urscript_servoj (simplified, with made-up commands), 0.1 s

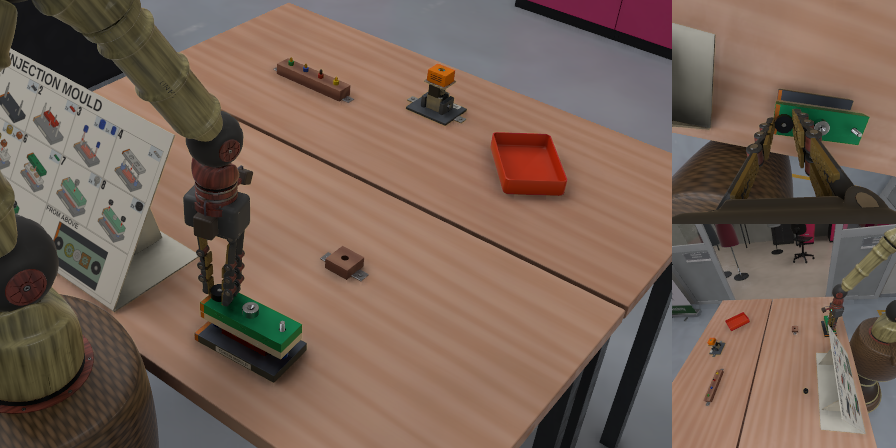R joints 0 -14 36 126 -1 32 151, 353 -3 99, 0 -1 -100, 49 -87 1, 28. Torso joints 239. Base. Camera -245 -981 1100, 52 60 -61, 78 -62 5
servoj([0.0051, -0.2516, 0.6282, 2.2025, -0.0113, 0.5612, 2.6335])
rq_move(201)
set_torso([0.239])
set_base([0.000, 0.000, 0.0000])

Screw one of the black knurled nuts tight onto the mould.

servoj([0.0043, -0.2525, 0.6286, 2.2041, -0.0112, 0.5611, 2.6423])
rq_move(172)
